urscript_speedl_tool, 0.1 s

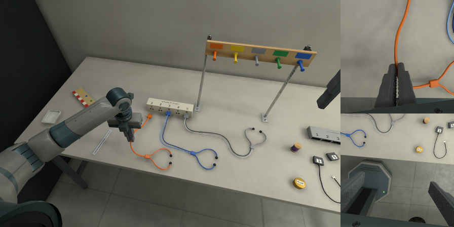R 397 299 258, 0 100 0, 96 0 -27, 128. L -180 739 454, 0 100 1, 100 0 -6, 5. Camera 808, 0 78 63, 100 0 0

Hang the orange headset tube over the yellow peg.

speedl(in_tool([0.000, 0.000, 0.000, 0.00, 0.00, 0.00]), a=5) # right
rq_move(0) # right
speedl(in_tool([0.006, 0.043, -0.178, 0.00, 0.03, 0.69]), a=5) # left
rq_move(255) # left
